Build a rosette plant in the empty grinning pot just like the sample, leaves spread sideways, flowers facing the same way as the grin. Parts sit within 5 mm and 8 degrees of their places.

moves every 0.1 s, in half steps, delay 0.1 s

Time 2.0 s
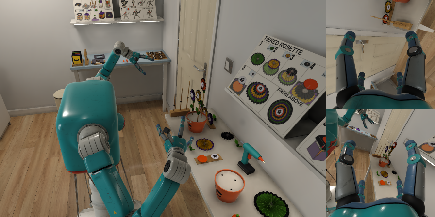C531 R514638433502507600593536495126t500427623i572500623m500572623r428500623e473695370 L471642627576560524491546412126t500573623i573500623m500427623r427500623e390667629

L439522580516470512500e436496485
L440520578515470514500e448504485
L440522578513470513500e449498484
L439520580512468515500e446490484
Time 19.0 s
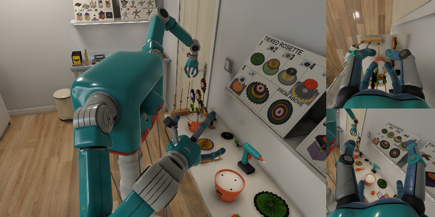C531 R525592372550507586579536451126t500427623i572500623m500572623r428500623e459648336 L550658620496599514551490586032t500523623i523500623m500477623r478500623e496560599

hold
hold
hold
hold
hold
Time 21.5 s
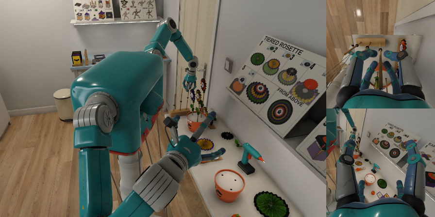C531 R525592372550507586579536451126t500427623i572500623m500572623r428500623e459648336 L548684619493599513551492586020t500516623i517500623m500483623r483500624e508574604

L498510499t500495500i494500500m500506500r506500500
Lt500495500i494500500m500506500r506500500
L500500500t500495500i494500500m500506500r506500500
L499500502t500495500i494500500m500506500r506500500
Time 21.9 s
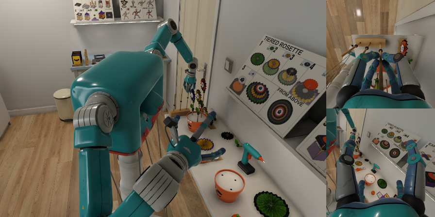C531 R525592372550507586579536451126t500427623i572500623m500572623r428500623e459648336 L548686619493599513551492586007t500510623i511500624m500489624r489500624e508575604

L499502502t500495499i494500499m500506499r506500499
Lt500494500i494500499m500506499r507500499
L498500499t500497498i494500497m500506497r506500497
Lt500494495i489500493m500511493r511500493
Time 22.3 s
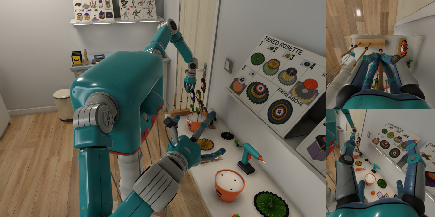C531 R525592372550507586579536451126t500427623i572500623m500572623r428500623e459648336 L548686619493599513550492586002t500508624i508500625m500492625r492500625e508575604

Lt500491493i485500490m500515490r515500490
Lm500514491r514500491
Lm500513492
Lr513500492
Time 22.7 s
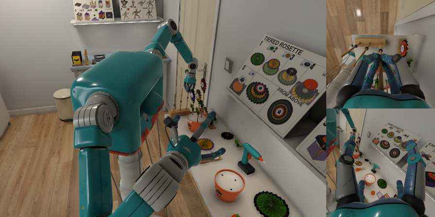C531 R525592372550507586579536451126t500427623i572500623m500572623r428500623e459648336 L548686619493599513551492586001t500508623i507500623m500493623r493500623e508576604

hold
L500496500
L500482500
L500468500
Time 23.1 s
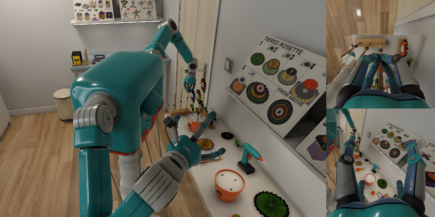C531 R525592372550507586579536451126t500427623i572500623m500572623r428500623e459648336 L548686619493599513551492586001t500507623i507500623m500493623r493500623e508575604

L500458500
L500456500
L502462501
L499472502
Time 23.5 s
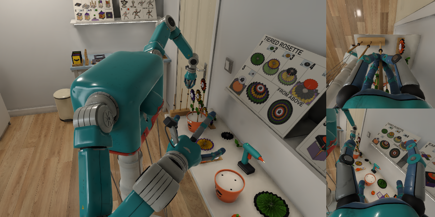C531 R525592372550507586579536451126t500427623i572500623m500572623r428500623e459648336 L548677619493599513550492586001t500507623i507500623m500493623r493500623e505569603

L500484500
L500492500
hold
hold
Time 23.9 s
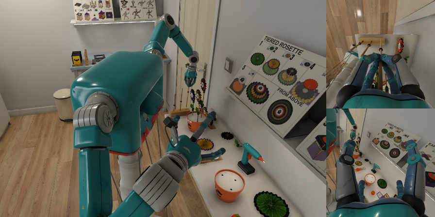C531 R525592372550507586579536451126t500427623i572500623m500572623r428500623e459648336 L548675619493599513551492586001t500507623i507500623m500493623r493500623e504568602

L493482488495504504500
L486462474491510506500
L482444458486514507500
L479432444481514511500e463468491
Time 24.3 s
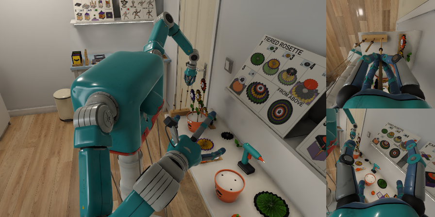C531 R525592372550507586579536451126t500427623i572500623m500572623r428500623e459648336 L547670615491599509555497584001t500507623i507500623m500493623r493500623e502566602

L479428432478514512500
L481428426479514510500
L482430420480512509500
L486434418480510509500
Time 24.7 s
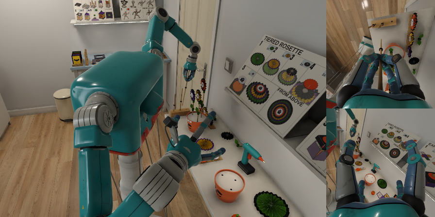C531 R525592372550507586579536451126t500427623i572500623m500572623r428500623e459648336 L542653597483598494563516576001t500507623i507500623m500493623r493500623e493557598

L488438414480510509500
L492442412481508507500
L496448410483506504500
L498452406486504503500e493506503
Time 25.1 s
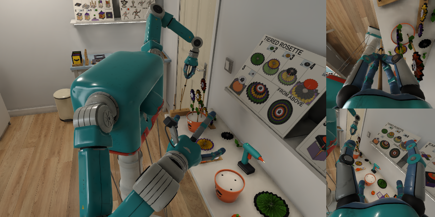C531 R525592372550507586579536451126t500427623i572500623m500572623r428500623e459648336 L540641578478596483567528569001t500507623i507500623m500493623r493500623e489555597

L502456404486504503500
L505460403486504503500
L508464403487502501500
L510468399491500499500
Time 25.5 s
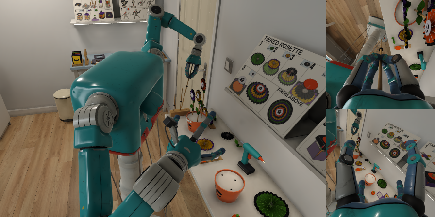C531 R525592372550507586579536451126t500427623i572500623m500572623r428500623e459648336 L541633557476594475568535564001t500507623i507500623m500493623r493500623e492557598

L512474396494500498500
L514480397494498498500
L518484398494498498500
L523488398495498497500
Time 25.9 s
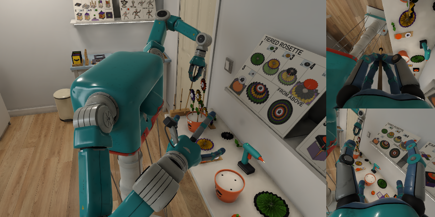C531 R525592372550507586579536451126t500427623i572500623m500572623r428500623e459648336 L543628537477593472568536563001t500507623i507500623m500493623r493500623e501563600

L524492396498496496500e618582490
L526496396500496496500e626580469
L528500397503496495500
L530506398503496495500
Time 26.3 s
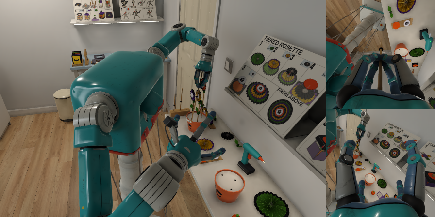C531 R525592372550508586579536451126t500427623i572500623m500572623r428500623e459648336 L550628512480594472568534565001t500507623i507500623m500493623r493500623e533584594

L531510399504496493500t500492496i487501492r514501492
L533514400506496494500
L535516401507496493500
L535520404510496492500
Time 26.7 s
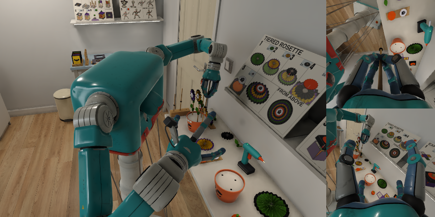C531 R525592372550507586579536451126t500427623i572500623m500572623r428500623e459648336 L556630494484595475568529568001t500507623i507500623m500493623r493500623e550591580

L540524404512496493500
L540528407512496493500i486501491r514501491
L541534410513498491500i486501491r514501491
L543536411515500491500i487501492r514501492
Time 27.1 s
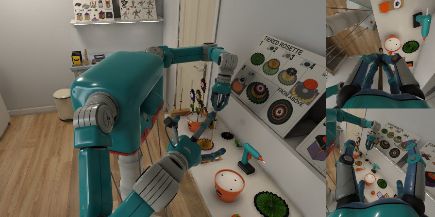C531 R525592372550507586579536451126t500427623i572500623m500572623r428500623e459648336 L565637473490598483567519571001t500507623i507500623m500493623r493500623e563595557

L543538414517500492500i487501492r514501492
L546542418519500493500i486501492r514501492
L547548419519502493500i487501492r514501492
L547550423520504494500i487501492r514501492
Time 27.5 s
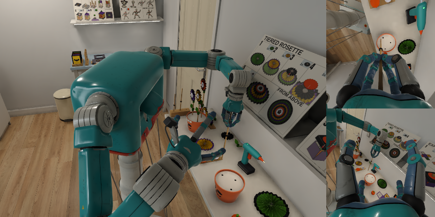C531 R525592372550507586579536451126t500427623i572500623m500572623r428500623e459648336 L577648453495600499568504573001t500507623i507500623m500493623r493500623e568597525

L544552431520506494500i487501492r514501492
L541550440520506494500i487501492r514501492
L529542459515504495500i487501492r514501492
L518532476508504498500i487501492r514501492
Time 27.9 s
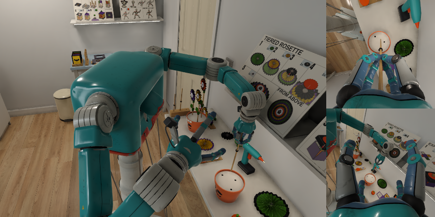C531 R525592372550507586579536451126t500427623i572500623m500572623r428500623e459648336 L585658440499599514571491570001t500507623i507500623m500493623r493500623e562600502

L511518490i487501492r514501492
Li487502492r514502492
L499498502i487502492r514502492
Li487502492r514502492
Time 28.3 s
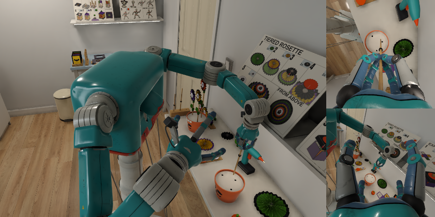C531 R525592372550507586579536451126t500427623i572500623m500572623r428500623e459648336 L587661439499599515572491569001t500507623i507500623m500493623r493500623e561601498

Li487502492r514502491
Li487502492r514502491
Li487502492r514502492
Li487502492r513502492
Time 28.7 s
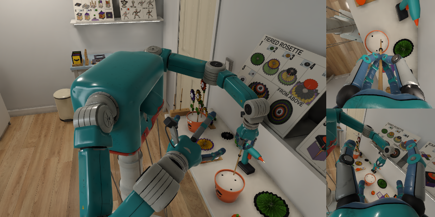C531 R525592372550507586579536451126t500427623i572500623m500572623r428500623e459648336 L587661439499599515572491569001t500507623i507500623m500493623r493500623e561601498

Li487502492r513502492
Li487502492r513502492
Li487502492r513502492
Li487502492r514502492
L497502501496500500500i487502492r514502492
L498508499489500498500i487502492r513502492
L500510500489500498500i487502492r514502492
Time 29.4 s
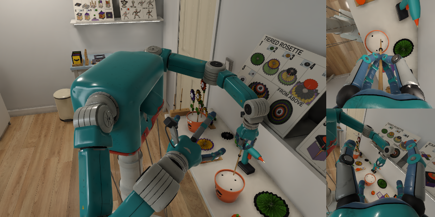C531 R525592372550507586579536451126t500427623i572500623m500572623r428500623e459648336 L587662439499599512572492569001t500507623i507500623m500493623r493500623e562602500

L501508503491500499500i487502492r514502492
Li487502492r514502492
Li487502492r514502492
Lt500491495i487502492r514502492
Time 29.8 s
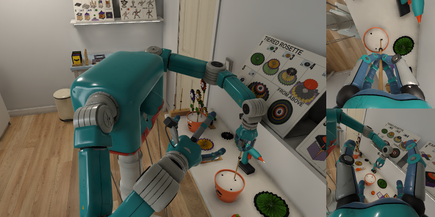C531 R525592372550507586579536451126t500427623i572500623m500572623r428500623e459648336 L587664439500600507572495570001t500507623i507500623m500493623r493500623e562603503

Li487502492r514502492
Li487502492r514502492
Li487502492r514502492
Li487502492r514502492
Li487502492r514502492
Li487502492r514502492
Li487502492r514502492
Li487502492r514502492
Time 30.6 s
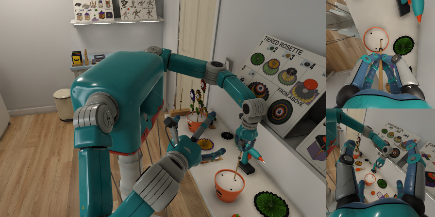C531 R525592372550507586579536451126t500427623i572500623m500572623r428500623e459648336 L587664439500600507572495570001t500507623i507500623m500493623r493500623e562603503

Li487502493r514502492
Li487502493r514502492
L500500500i487502493r514502492
L502502497i487502492r513502492
L505504496i487502492r514502492
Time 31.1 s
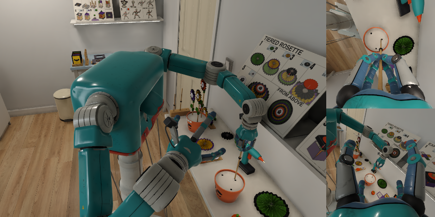C531 R525592372550507586579536451126t500427623i572500623m500572623r428500623e459648336 L587664439500600507572495570001t500507623i507500623m500493623r493500623e562603502

L505504496i487502492r514502492
L504506498i487502492r514502492
L501508498i487502492r514502492
L500508500i487502493r514502492
